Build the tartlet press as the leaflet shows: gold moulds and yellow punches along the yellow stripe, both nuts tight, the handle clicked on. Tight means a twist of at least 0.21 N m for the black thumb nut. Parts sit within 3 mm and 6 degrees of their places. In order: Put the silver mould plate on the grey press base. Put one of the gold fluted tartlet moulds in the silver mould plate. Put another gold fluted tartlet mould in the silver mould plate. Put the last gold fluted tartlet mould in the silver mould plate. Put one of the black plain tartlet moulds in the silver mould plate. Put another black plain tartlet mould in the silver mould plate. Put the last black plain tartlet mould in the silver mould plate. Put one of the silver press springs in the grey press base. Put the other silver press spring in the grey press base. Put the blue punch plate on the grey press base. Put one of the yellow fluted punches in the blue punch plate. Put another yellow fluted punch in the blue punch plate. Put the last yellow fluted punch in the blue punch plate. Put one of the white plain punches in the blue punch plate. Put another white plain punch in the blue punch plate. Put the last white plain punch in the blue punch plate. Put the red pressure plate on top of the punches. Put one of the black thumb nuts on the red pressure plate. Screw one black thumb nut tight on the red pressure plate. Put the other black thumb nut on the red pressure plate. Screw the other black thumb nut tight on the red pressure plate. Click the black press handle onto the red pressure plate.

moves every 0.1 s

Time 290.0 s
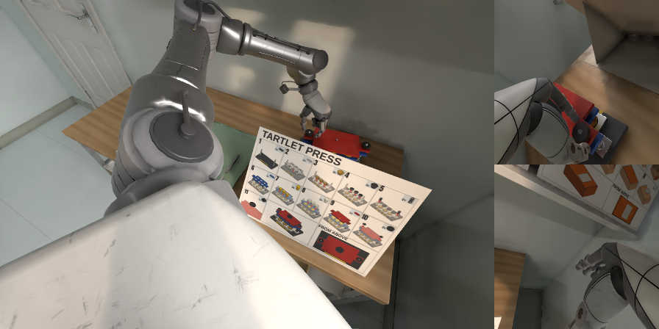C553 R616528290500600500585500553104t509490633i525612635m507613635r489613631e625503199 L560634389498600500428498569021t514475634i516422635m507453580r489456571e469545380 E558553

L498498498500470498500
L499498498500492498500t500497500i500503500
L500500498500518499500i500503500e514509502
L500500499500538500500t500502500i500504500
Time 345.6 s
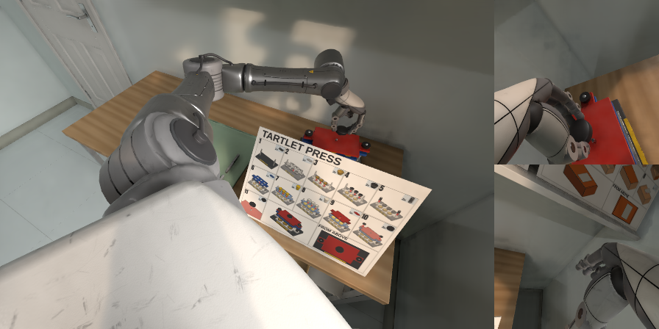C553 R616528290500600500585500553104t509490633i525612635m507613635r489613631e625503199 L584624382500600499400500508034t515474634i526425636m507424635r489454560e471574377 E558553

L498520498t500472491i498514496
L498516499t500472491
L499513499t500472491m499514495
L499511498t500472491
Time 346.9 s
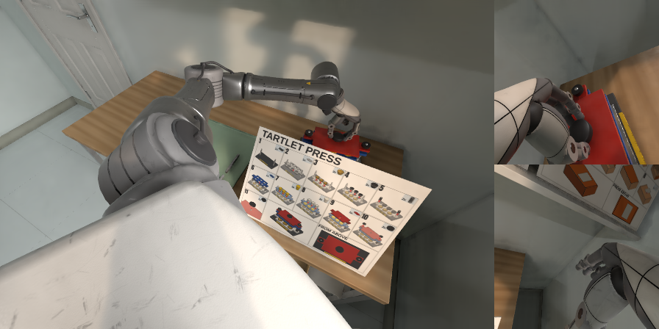C553 R616528291500600500585500553104t509490633i525612635m507613635r489613631e625503199 L584632381500600500400500508034t514475634i526425635m506424635r489454560e471578376 E558553

Lt500472491
Lt500472491
Lt500478494i499510497m500510496
L500498499t500493498i499503499m500504499
L499496499t500501500i500499500m500499500
L499483499
L496467499i500499500
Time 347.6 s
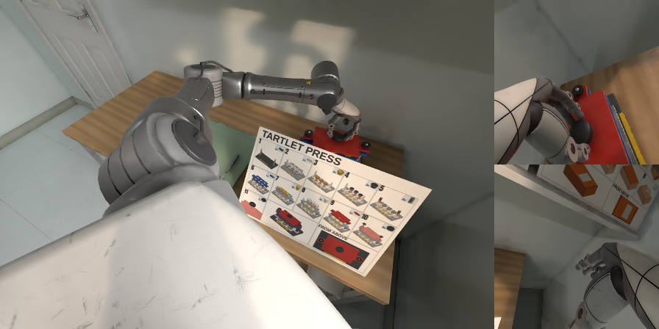C553 R615528291500600500585500553104t509490633i525612635m507613635r489613631e625503199 L583630381500600500400500508037t514476634i526423635m506423635r489454560e470577376 E558553

L484457495t500501500i500499500m500499500r500500501
L473455492t499505500i500495500m500495500r500502505e476466506
L463458490t499508500i500492500m500492500r500503507e466464503
L460461489t498509500i500490500m500490500r500502507
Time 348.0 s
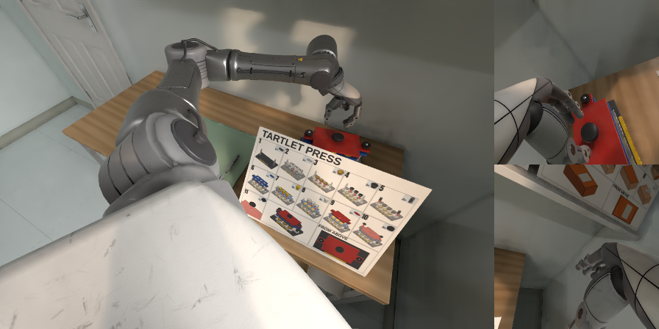C553 R615527290500600500585500553104t509490633i525612635m507613635r489613631e625503199 L574612379501600501400501508046t514480634i526419635m506418635r489456565e460564378 E558553

L463468489t498510500i500490500m500489500r500501505
L472475492t498510500i499490500m500489500r500500504
L484486495t499508500i499492500
L494495497i500495500
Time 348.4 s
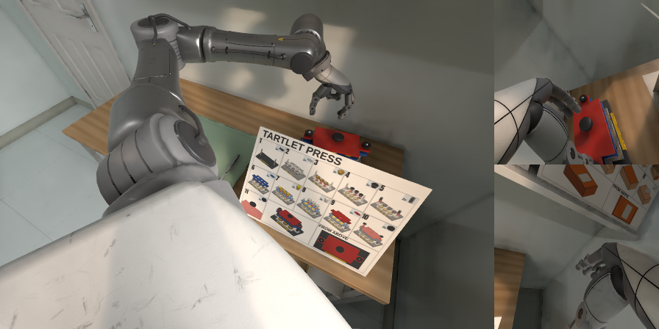C553 R616527291500600500585500553104t509490633i525612635m507613635r489613631e625503199 L562601376501600501400501508071t512492634i525406636m506405635r489457571e449553377 E558553

hold
hold
hold
hold
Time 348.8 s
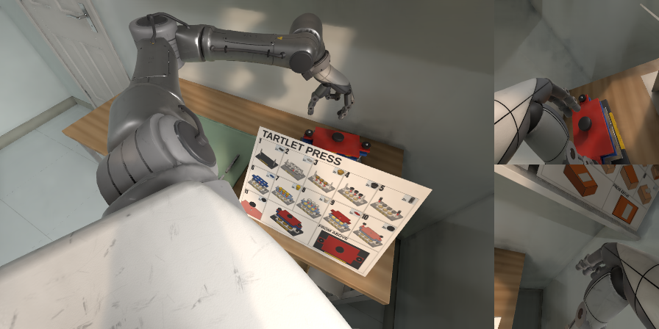C553 R616528291500600500585500553104t509490633i525612635m507613635r489613631e625503199 L562602376500600500400500508074t511494634i526404636m506404635r489457571e448552377 E558553

hold
L499498499
hold
hold
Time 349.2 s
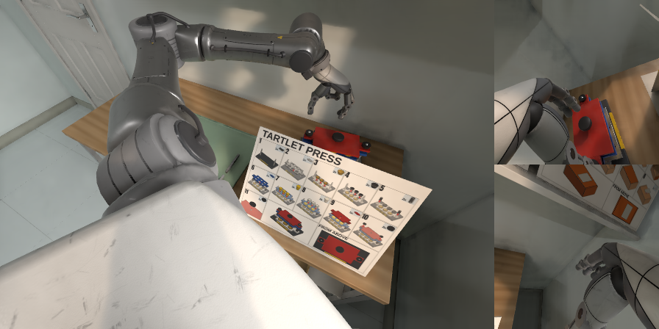C553 R616528291500600500585500553104t509490633i525612635m507613635r489613631e625503199 L562601376500600500400500508074t511494634i526404636m506404635r489457571e448552377 E558553

L499499498
hold
hold
hold
hold
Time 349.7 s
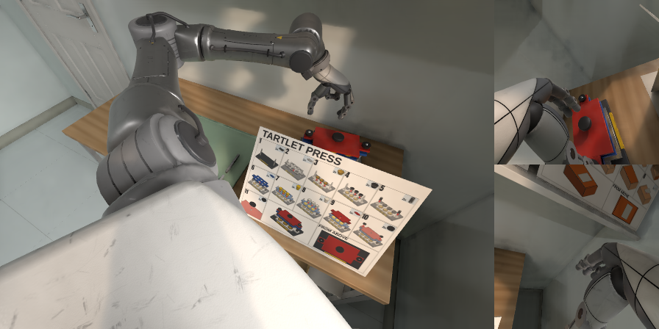C553 R616528290500600500585500553104t509490633i525612635m507613635r489613631e625503199 L562601376500600500400500508074t511494634i526404636m506404635r489457571e448552377 E558553

hold
hold
hold
hold
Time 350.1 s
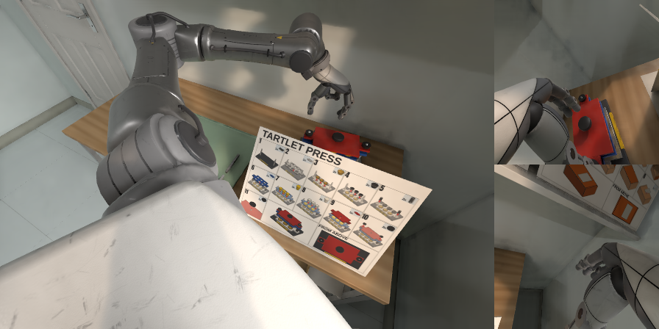C553 R616528291500600500585500553104t509490633i525612635m507613635r489613631e625503199 L562601376500600500400500508074t511494634i526404636m506404635r489457571e448552377 E558553

done
